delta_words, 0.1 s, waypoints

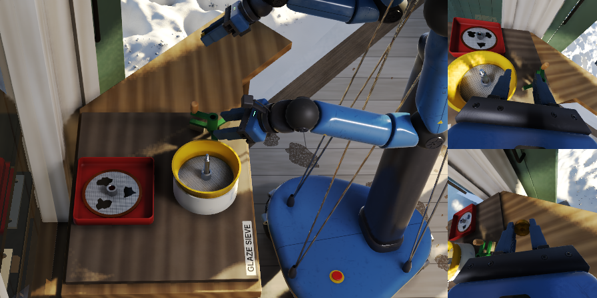R 34 1343 1515, -78 62 -11, 6 26 96, 31. L 77 1335 1189, -75 57 32, 30 -14 94, 46. Camera 1507, 4 77 64, 100 -6 0

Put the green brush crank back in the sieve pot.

R right 0 close 31 L right 3 down 25 away 43 tipnear 3 cw 5 tipleft 2
